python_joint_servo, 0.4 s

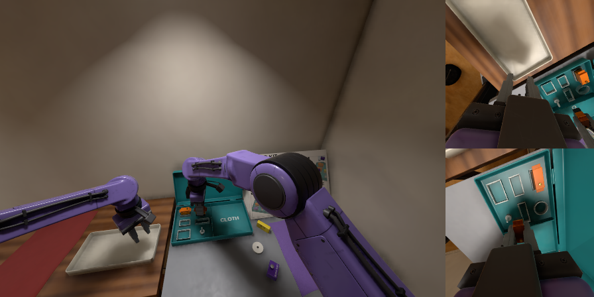R joints 130 -13 20 69 11 -72 -30, 574 -36 909, -1 -1 -100, 97 -22 -1, 19. L joints 122 37 53 98 -41 -85 113, 520 180 912, 0 0 -100, 63 -77 0, 29. Torso joints 683. Base. Camera 139 -22 1427, 85 -21 -47, -24 -97 0
right.servo_j([2.269, -0.229, 0.356, 1.204, 0.195, -1.254, -0.521])
right.gripper.move(0.019)
left.servo_j([2.133, 0.650, 0.920, 1.710, -0.724, -1.489, 1.966])
left.gripper.move(0.029)
torso.move(0.683)
base.move(0.000, 0.000, 0.000)

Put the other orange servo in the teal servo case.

right.servo_j([1.983, -0.294, 0.551, 0.806, -0.004, -1.447, -0.405])
right.gripper.move(0.000)
left.servo_j([2.135, 0.649, 0.921, 1.710, -0.721, -1.492, 1.967])
torso.move(0.682)
